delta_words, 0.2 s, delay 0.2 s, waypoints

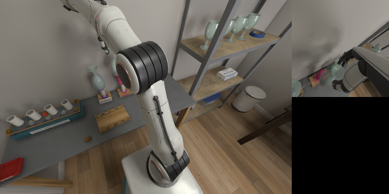R -198 320 659, 1 100 0, 57 0 82, 68, tips 22 21 176, 34 110 178, 9 111 178, -15 61 79, -31 60 72. Base. Camera 763, 0 76 65, 100 0 0

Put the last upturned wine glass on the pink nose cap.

R left 4 down 2 away 46 tipaway 1 close 14t501524496i499487498m500487497r500501500l501500500 B500500500
